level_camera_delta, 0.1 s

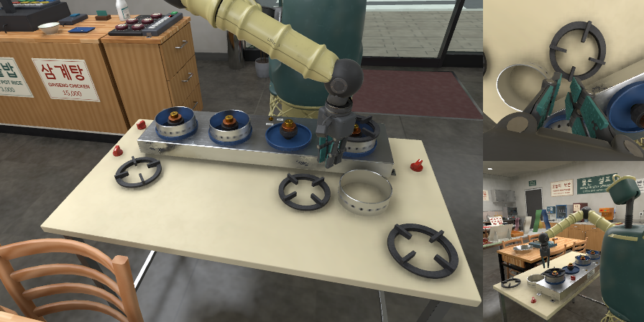R 213 537 673, -1 100 2, -53 -2 85, 19. Base. Camera 665, -4 62 78, 100 6 0

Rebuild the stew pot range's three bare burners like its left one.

R543508469499500499500 B500500500
